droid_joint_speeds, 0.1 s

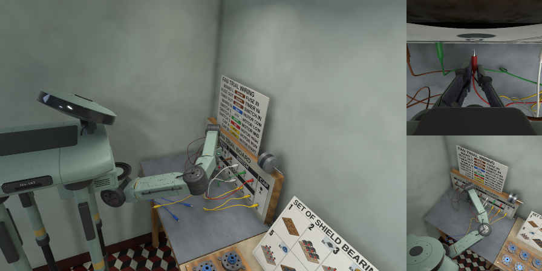R joints 37 106 -80 91 -81 95 -124, 781 99 78, 14 0 -99, -1 -100 0, 11. Torso joints 530. Base. Camera 185 -874 867, 40 79 -46, 90 -42 7

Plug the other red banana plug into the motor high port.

[-0.01, 0.00, -0.01, -0.03, -0.01, 0.00, -0.02, 0.99, -0.001, 0.000, 0.000, 0.00]
